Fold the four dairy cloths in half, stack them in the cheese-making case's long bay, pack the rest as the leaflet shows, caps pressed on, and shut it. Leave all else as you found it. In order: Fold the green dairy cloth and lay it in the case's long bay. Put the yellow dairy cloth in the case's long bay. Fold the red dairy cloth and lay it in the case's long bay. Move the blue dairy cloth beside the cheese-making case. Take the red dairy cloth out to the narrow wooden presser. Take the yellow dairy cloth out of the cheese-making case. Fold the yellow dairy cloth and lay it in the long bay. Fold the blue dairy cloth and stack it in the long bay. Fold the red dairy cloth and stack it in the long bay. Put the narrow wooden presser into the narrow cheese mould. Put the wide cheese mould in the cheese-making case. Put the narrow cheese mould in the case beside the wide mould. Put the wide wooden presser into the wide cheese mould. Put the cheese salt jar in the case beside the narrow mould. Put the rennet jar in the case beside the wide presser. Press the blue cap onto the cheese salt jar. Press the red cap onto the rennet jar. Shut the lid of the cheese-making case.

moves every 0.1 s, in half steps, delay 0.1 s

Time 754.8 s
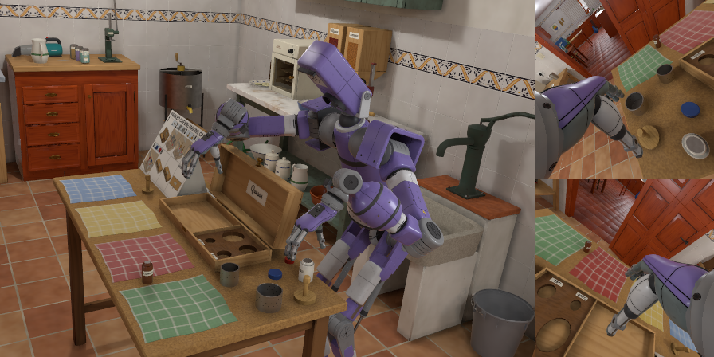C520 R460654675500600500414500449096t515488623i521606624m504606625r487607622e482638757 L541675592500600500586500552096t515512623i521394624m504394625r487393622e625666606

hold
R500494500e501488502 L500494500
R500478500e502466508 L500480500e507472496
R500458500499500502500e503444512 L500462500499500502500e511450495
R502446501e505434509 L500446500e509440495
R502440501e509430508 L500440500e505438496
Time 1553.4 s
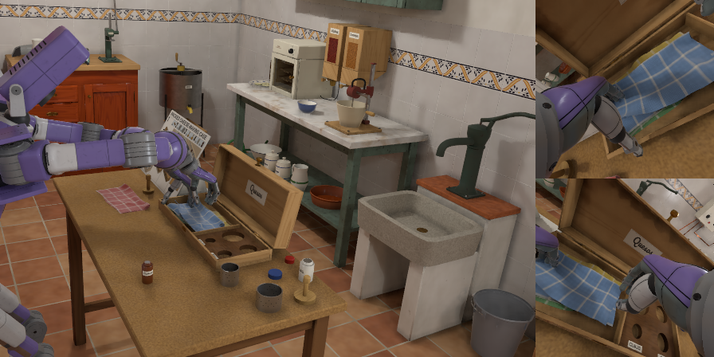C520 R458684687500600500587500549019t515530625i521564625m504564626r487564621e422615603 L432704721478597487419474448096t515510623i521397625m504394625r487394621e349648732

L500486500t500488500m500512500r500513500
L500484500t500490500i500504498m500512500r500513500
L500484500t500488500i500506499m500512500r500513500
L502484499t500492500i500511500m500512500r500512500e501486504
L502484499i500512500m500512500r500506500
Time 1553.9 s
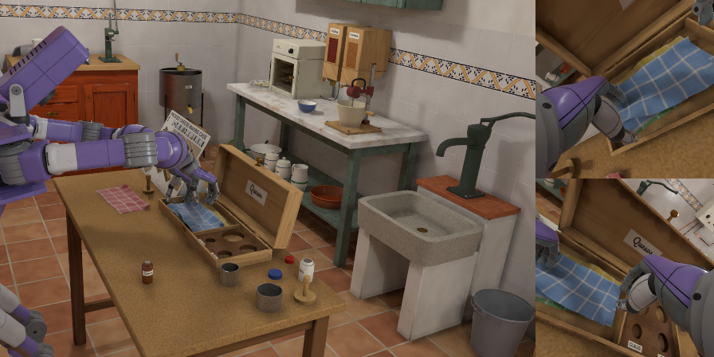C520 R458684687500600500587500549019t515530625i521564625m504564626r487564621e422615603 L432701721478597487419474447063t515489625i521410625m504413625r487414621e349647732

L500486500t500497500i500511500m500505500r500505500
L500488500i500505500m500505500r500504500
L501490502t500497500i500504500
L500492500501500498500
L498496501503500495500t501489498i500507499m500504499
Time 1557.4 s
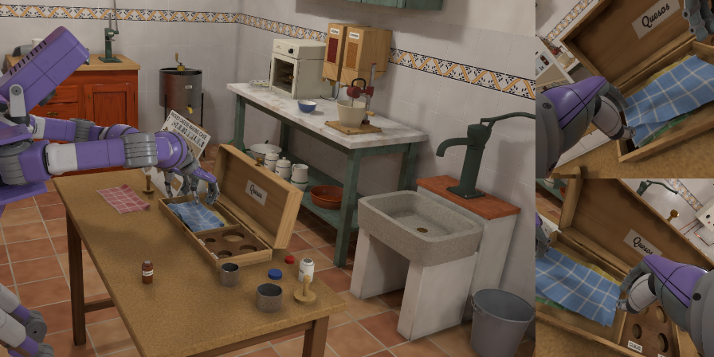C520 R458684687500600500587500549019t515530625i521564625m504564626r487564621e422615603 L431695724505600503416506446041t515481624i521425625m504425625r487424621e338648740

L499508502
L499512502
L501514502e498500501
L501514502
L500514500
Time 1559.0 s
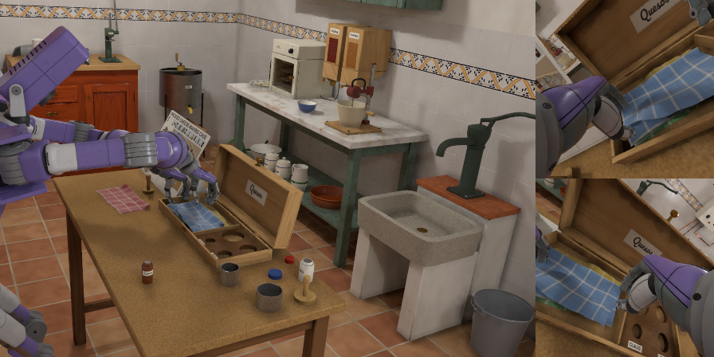C520 R458684687500600500587500549019t515530625i521564625m504564626r487564621e422615603 L432701725507600504416509446041t515481624i521425625m504425625r487424621e337651740

L504508501
L507508502
L507508502
L507508504
L508506506
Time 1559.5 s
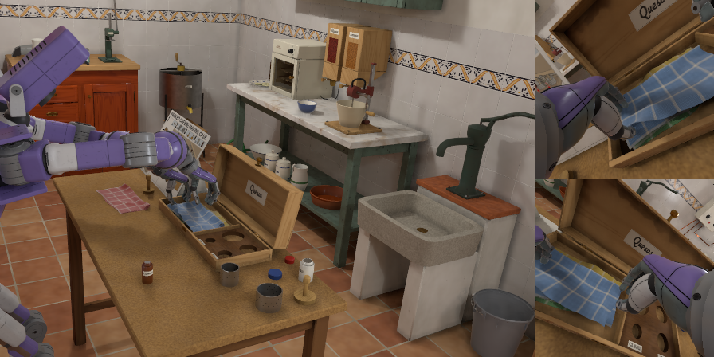C520 R458684687500600500587500549019t515530625i521564625m504564626r487564621e422615603 L433703726507600504416508446041t515481624i521425625m504425625r487424621e338651739

L508502506
L510500505
L510500505
L510500505
L510500505
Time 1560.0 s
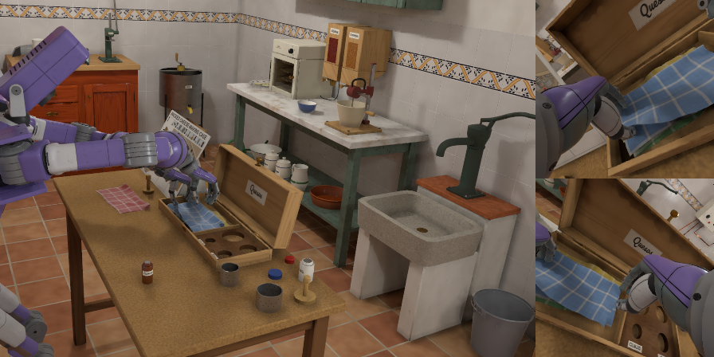C520 R458684687500600500587500549019t515530625i521564625m504564626r487564621e422615603 L435704727507600504416508446041t515481624i521425625m504425625r487424621e340652738

L508500506
L506502505
hold
L502500499
hold
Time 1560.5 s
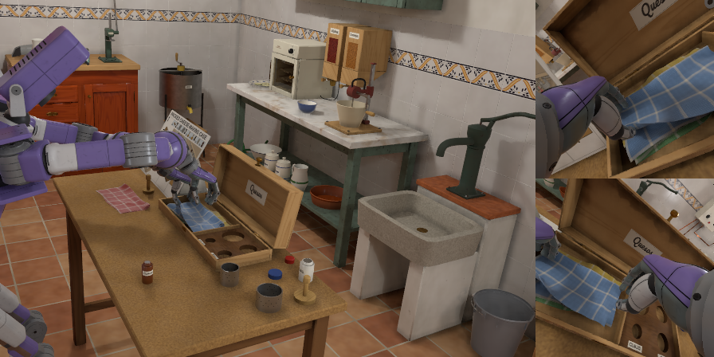C520 R458684687500600500587500549019t515530625i521564625m504564626r487564621e422615603 L437704728507600504416509446041t515481624i521425625m504425625r487424621e341652737

hold
L498500499t500495500i500505500m500505500r500505500
L496500499
L496500499t500495500m500505500r500505500
L495500497t500495500i500505500m500505500r500505500
L495500497t500496500m500505500r500505500
L495500497t500495500i500505500m500505500r500505500
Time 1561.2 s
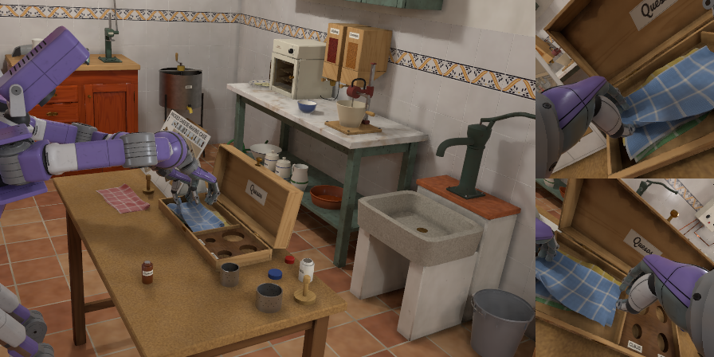C520 R458684687500600500587500549019t515530625i521564625m504564626r487564621e422615603 L437704728508600504416509446030t515476625i521431625m504431625r487430621e340652737

Lt500495500i500505500m500505500r500505500
L495500497t500495500i500505500m500505500r500505500
L495500497t500495500i500505500m500505500r500505500
L495500497t500495500i500505500m500505500r500505500
Lt500495500i500505500m500505500r500505500
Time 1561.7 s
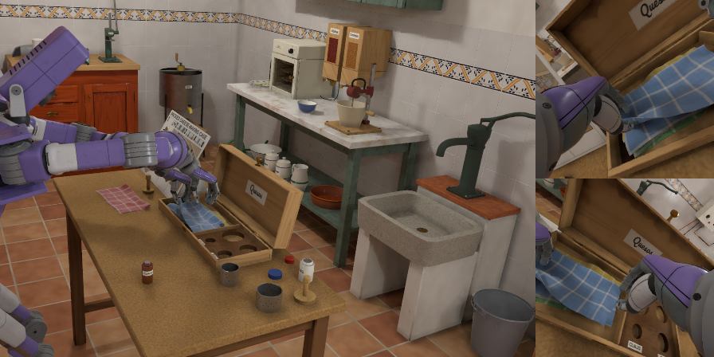C520 R458684687500600500587500549019t515530625i521564625m504564626r487564621e422615603 L435704727507600504416509446015t515469625i521438625m504439625r487438621e339652738

L497500497t500495500i500505500m500505500r500505500
L497500497t500495500i500505500m500505500r500505500
L495500497t500495500i500505500m500505500r500505500
Lt500495500i500506500m500505500r500505500
Lt500494500i500506500m500505500r500505500
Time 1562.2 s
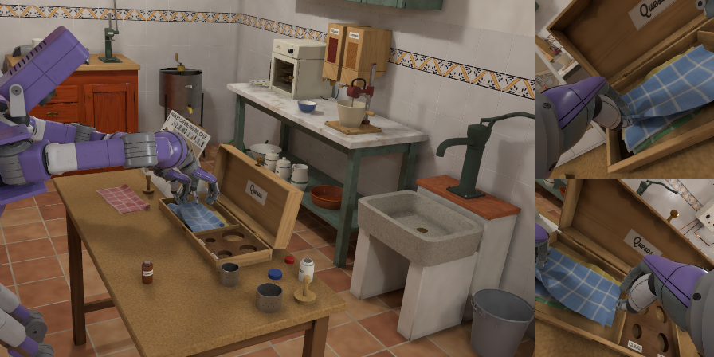C520 R458684687500600500587500549019t515530625i521564625m504564626r487564621e422615603 L434704726508600504416509446001t515461625i521446626m504446625r487446622e339652738

Lt500493499i500507498m500506499r500505500
Lt500493499m500505499r500504500
Lt501485494i499511496m501504497
Lt503473488i498517493m501507495
Lt505464481i497522490m501510494
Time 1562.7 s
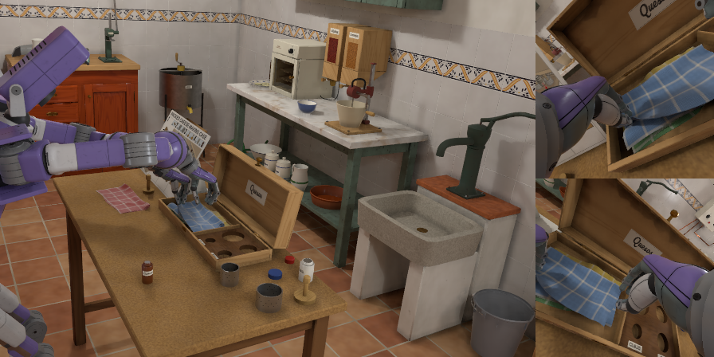C520 R458684687500600500587500549019t515530625i521564625m504564626r487564621e422615603 L434704726507600504416509446000t514460626i522448626m504450626r487453622e339652738

hold
hold
hold
hold
hold
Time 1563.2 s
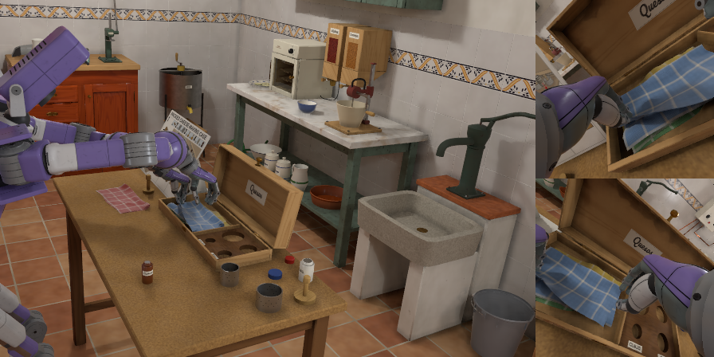C520 R458684687500600500587500549019t515530625i521564625m504564626r487564621e422615603 L434704726507600504416509446000t513457624i521451625m503450625r487453622e339652738

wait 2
L499498498
L498496499
L495494497e499490504
L494492495
L494490495
L492492494
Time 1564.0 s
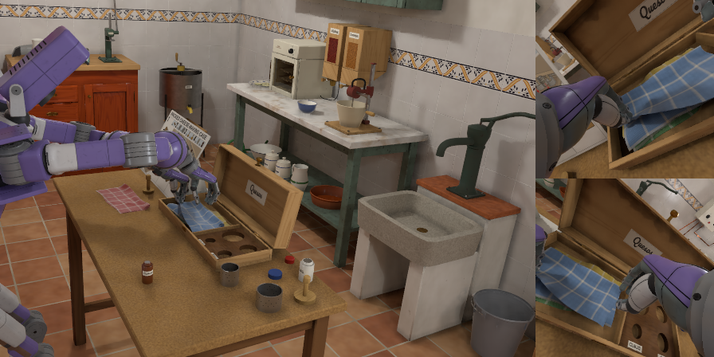C520 R458684687500600500587500549019t515530625i521564625m504564626r487564621e422615603 L433702726508600504416509446000t513457624i521451625m503450625r487453622e338651739

L492492494
L492494494
L491496492
L491500490
L491502490
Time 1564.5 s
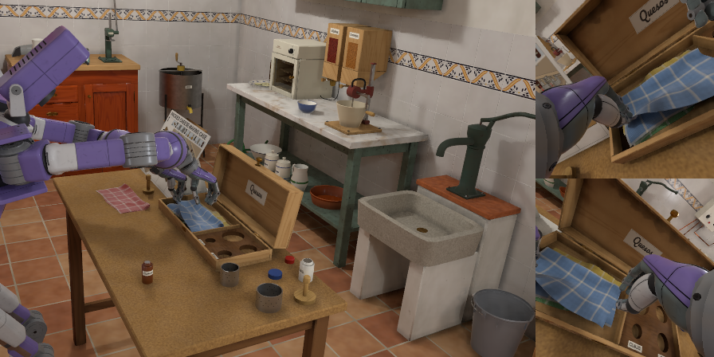C520 R458684687500600500587500549019t515530625i521564625m504564626r487564621e422615603 L431701724508600504416509446000t513457624i521451625m503450625r487453622e337650740

L491502492
L491504492
L491504492
L492506494
L494506493
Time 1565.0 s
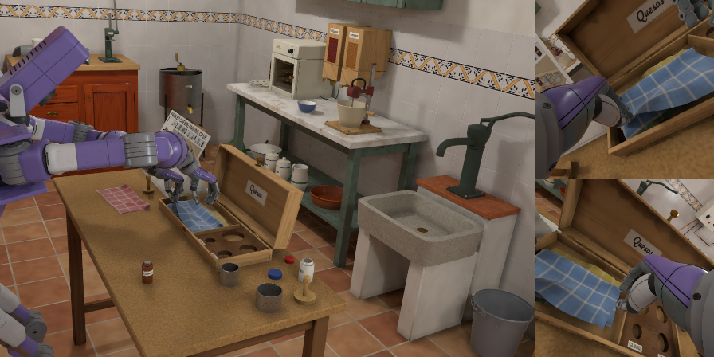C520 R458684687500600500587500549019t515530625i521564625m504564626r487564621e422615603 L429701722508600504416509446000t513457624i521451625m503450625r487453622e336651740

L496504495
L497502497
hold
hold
hold
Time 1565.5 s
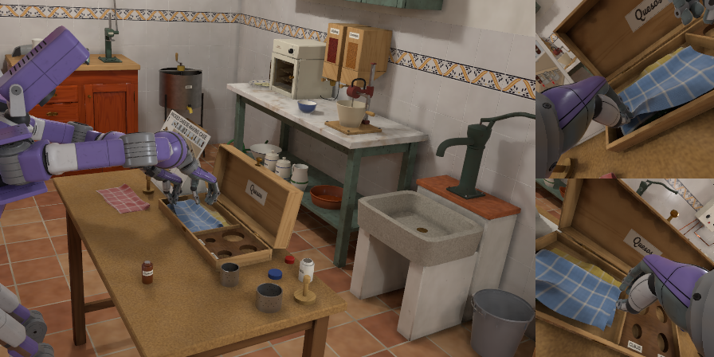C520 R458684687500600500587500549019t515530625i521564625m504564626r487564621e422615603 L428702721507600504416509446000t513457624i521451625m503450625r487453622e335652740

hold
L502498501t506472486i498516493m502508496r500499500
L503496503t504488494i499503498m501499498r500492500
L505494503t502508500i500489500m501489500r499486500
Lt502514501i501485501m500489500r500484500
L502496499t503517501i500484500m501487500
Lt501511500m500492500r501494500
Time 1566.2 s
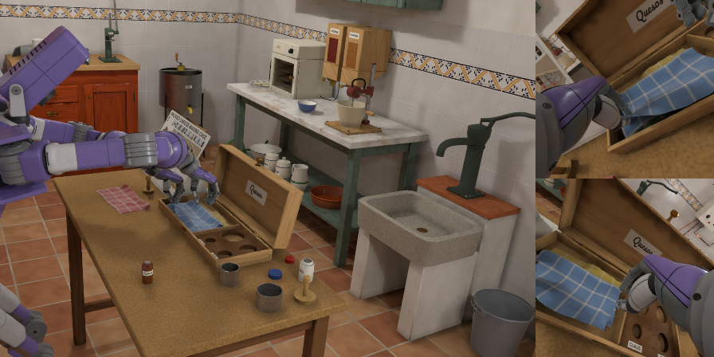C520 R458684687500600500587500549019t515530625i521564625m504564626r487564621e422615603 L429701721507600504416509446005t514462624i521443625m504442625r487441622e336651740

L500498500t500504500i500497500m500497500
Lt500499500
Lt500499500
Li500501500
hold
L500494500
L498488499
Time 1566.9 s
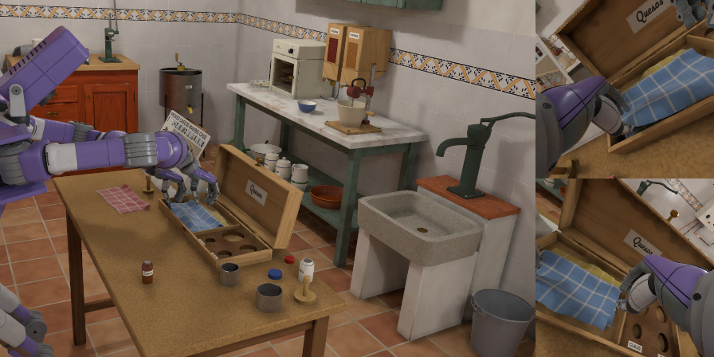C520 R458684687500600500587500549019t515530625i521564625m504564626r487564621e422615603 L429701721507600504416509446021t515471624i521435626m504435625r488435622e336651740

L495480497
L493474496501500502500
L493470496499500504500
L494468495497500505500
L493468496497500505500e504478505
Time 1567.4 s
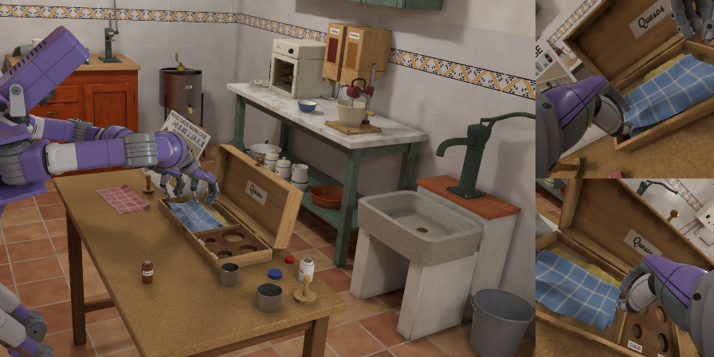C520 R458684687500600500587500549019t515530625i521564625m504564626r487564621e422615603 L427695720506600504416507446021t515471624i521435626m504435625r488435622e336649741

L493468496497500505500e502478506
L493468496497500505500e503480503
L493470496497500505500e503482503
L495472497497500505500
L495478497
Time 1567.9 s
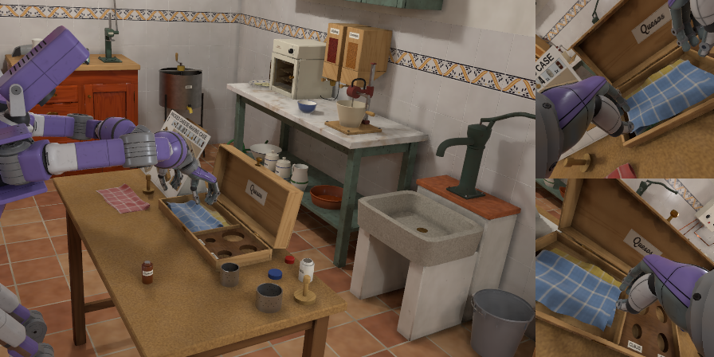C520 R458684687500600500587500549019t515530625i521564625m504564626r487564621e422615603 L425686719502600501416502446021t515471624i521435626m504435625r488435622e336644742

L496482499499500502500
L498488499
hold
hold
hold
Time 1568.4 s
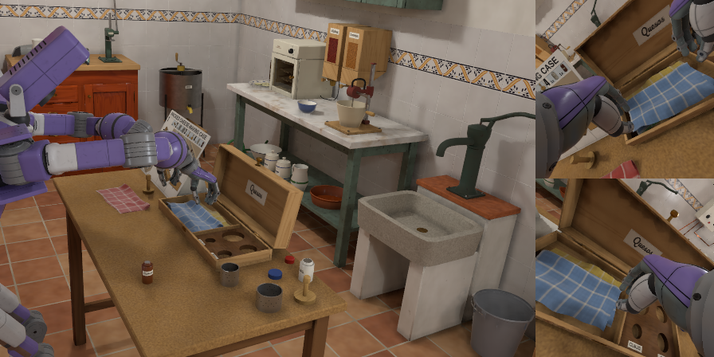C520 R458684687500600500587500549019t515530625i521564625m504564626r487564621e422615603 L424683719500600501416500446021t515471624i521435626m504435625r488435622e337642742

R488498508t500495500i500505500m500504500r500505500 L488500508t500506500i500494500m500494500r500494500
R474496516500498500500t500492500i500508500m500507500r500508500 L474498518i500493500m500493500r500493500
R454494528500496500500 L459496531498498501500
R443494534500496500500 L451496538
R436494538500496500500r500501500e492488529 L444496542t500501500
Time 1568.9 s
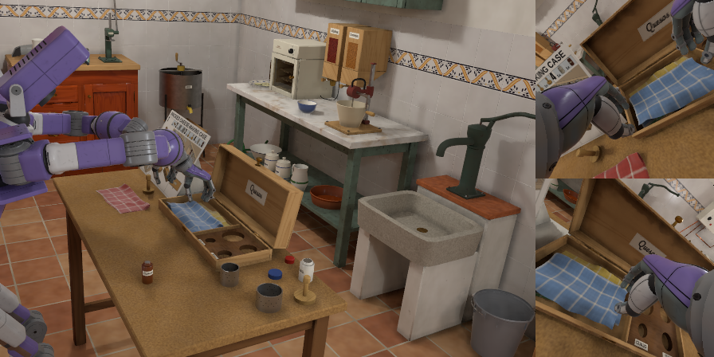C520 R452683691500600500587500550033t515523625i521571625m504571626r487572621e422615605 L418682723500600500416500445033t515477624i521429626m504429625r488428622e332642745

R433494541500496500500e490488536 L440496545
R431494541500494500500e489488539 L440496545
R431494541500494500500 L438496545
R433494541500496500500 L438496545500498500500e427484515
R433496541501496502500 L442498544e431480512
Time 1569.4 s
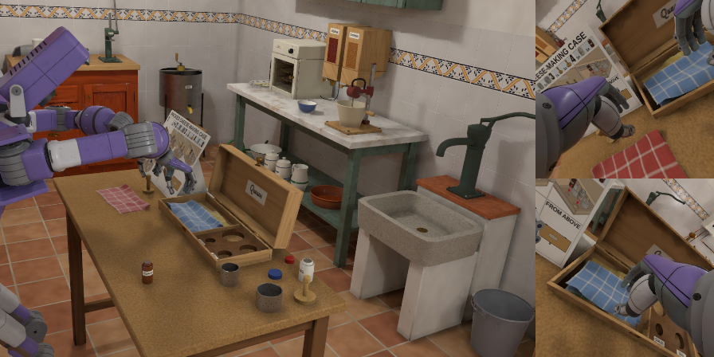C520 R434682702501600500584499554034t515522625i521571625m504571626r487572621e419612614 L402681735500600500416500445034t515478624i521428626m504428625r488428622e314640752

R432502543500496500500 L443502546
R433510543500496500500 L443510546
R437516542500496500500e477506551 L448518543500498500500
R439524541 L450526542
R440530543500498500500 L452530543502498499500
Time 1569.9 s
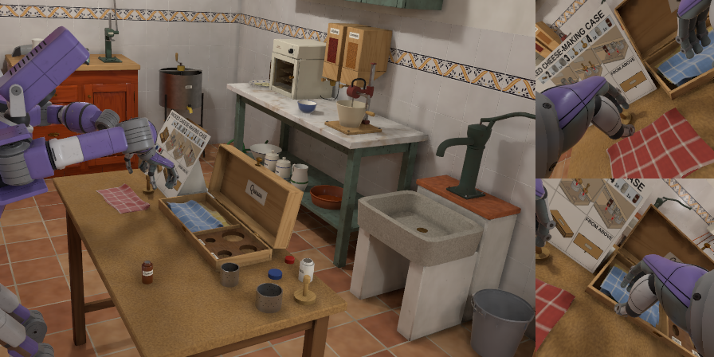C520 R416684713500600500582499557034t515522625i521571625m504571626r487572621e415612627 L387684747500600500417500444034t515478624i521428626m504428625r488428622e295637754

R442532542501498498500 L452532543
R440532543e472538548 L452532543502498499500
R442534542501498498500e475556541 L452532543499496498500
R443536540e475568535 L456536540
R448540536500498500500e472576533 L459540537502498499500
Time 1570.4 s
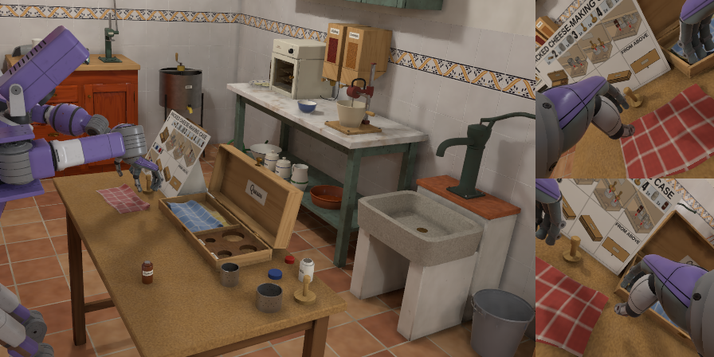C520 R401692724502600501582498558034t515522625i521571625m504571626r487572621e407622640 L375692759501600501418502442034t515478624i521428626m504428625r488428622e280634752

R460548528500498500500e475580522 L467548529
R474558518e477580513 L477558519
R486558508e482570503 L491558511
R495558504e484562496 L495556504
R498546501e488548495 L498542501
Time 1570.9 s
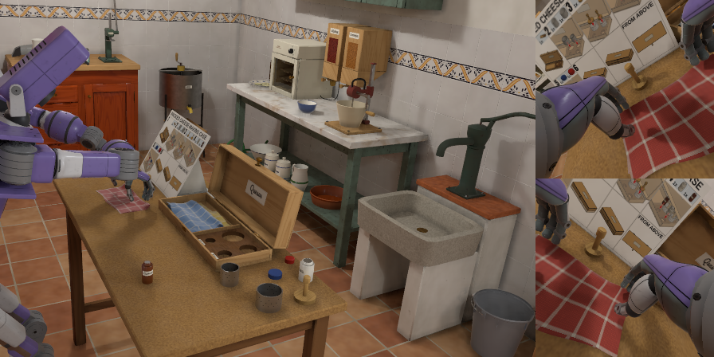C520 R393706730502600501581498558034t515522625i521571625m504571626r487572621e401642646 L369706764501600501419502442034t515478624i521428626m504428625r488428622e275635750

R498528501e493530496 L500528500
R500514500e497518497 L500516500
R500506500e499506498
hold
hold
Rt501506500i500495500m500494500r500496500 Lt500496500i500506499m500505500r500505500
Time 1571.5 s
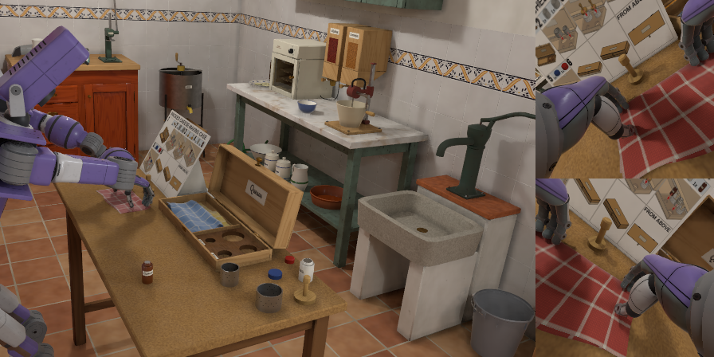C520 R393711730502600501581498559034t514522625i521571625m504571626r487572621e399649645 L368711764502600502419502442034t515478624i521428626m504428625r488428622e277637751

hold
Ri500495500m500494500r500496500 Li500505500r500505500
Rt501507500i500494500m500494500r500496500 Lt501496500i500503500m500505500r500505500
Rt501502500i500494500m500494500r500496500 Lt501496500i500503500m500505500r500505500
Ri500494499m500494499r500496500 Lt501495500i500505500m500505500r500505500
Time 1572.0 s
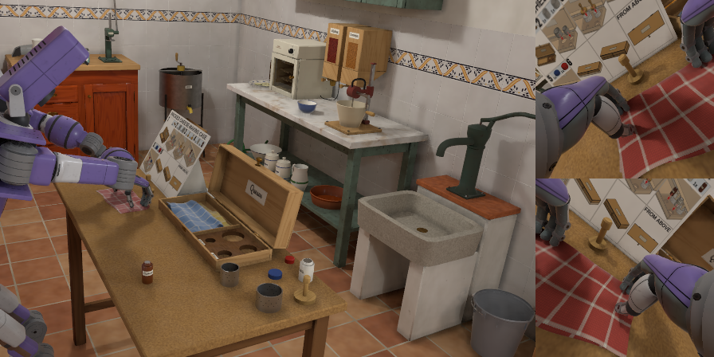C520 R393711730501600501581498559025t514524625i521564626m503564626r487567621e399649645 L368711764501600502419502442027t514476624i521434625m504434625r488435622e277637751

Rt501501499i500494500m500493499r500496500 Lt501494500m500505500r500505500
Ri500495500m500494499r500496500 Lt501498500i500504500m500505500r500505500
Ri500496500m501495500r500496500 Li500505500m500505500r500505500
Ri500494500m501495500r500495500 Lm500505500r500505500
Rm500495500r500496500 Li500505500m500505500r500505500
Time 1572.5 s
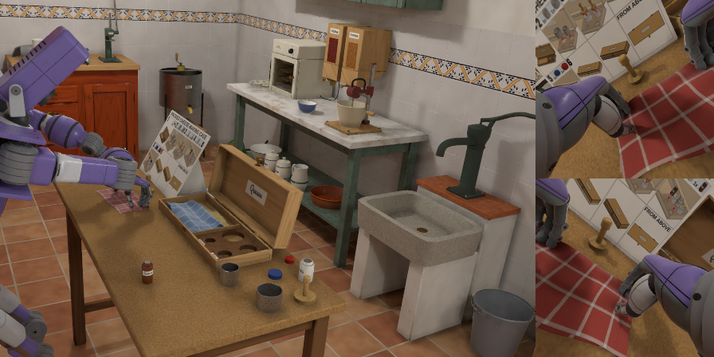C520 R393711730501600501581498559018t514523624i521557625m504555625r487561621e399649645 L368711764501600502419502442019t515476625i521441625m504442625r488442622e277637751

Ri500494500m500495500r500495500 Li500505500m500505500r500505500
Ri500493499m500495500r500495500 Li500505500m500505500r500505500
Ri500493498m500495500r500495500 Li500505500m500505500r500505500
Rt502516497i499492497m500497498r500492500 Li500506500m500505500r500505500
Rt503528492i498488494m501495496r500493500 Li500506499m500505500
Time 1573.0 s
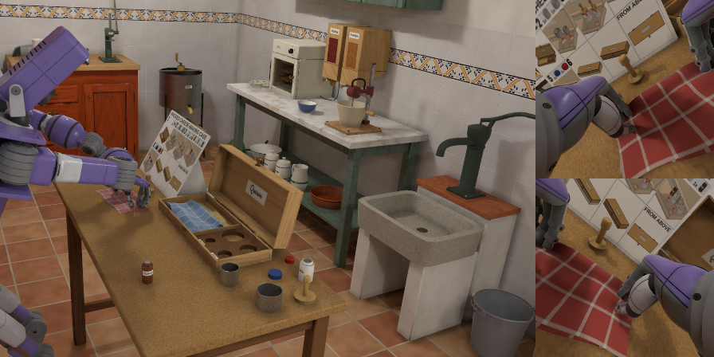C520 R393711730502600501581498559010t514523624i521548625m504548625r487553621e399649645 L368711764502600502419502442013t515476625i521447626m504449626r488450622e277637751

Rt504537487i498484492m501493495 Lt501489498i499504498m500502499
Rm501493497 Lt502476494i498510496m501505497
Rm500493497 Lt503465488i498515493m501508495
Rt504529487i499483491m500491496 Lt503467486i498515492m501509495
Rt504530487 Li499516492m501508496
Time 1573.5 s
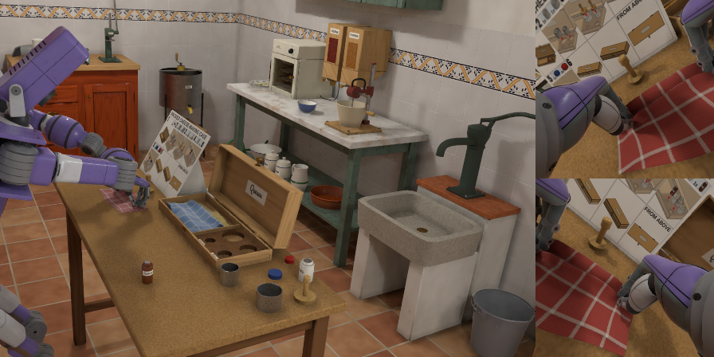C520 R393711730502600501581498559000t515533623i520546624m505546624r487547621e399649645 L368711764502600502419502442000t516466624i520453624m504454624r488453622e277637751

Rt504530487 Lt503470487i498518491m501508497
hold
Rt504531487 Lt502472487
Lt502471486i497521489m498508495
Li497520490
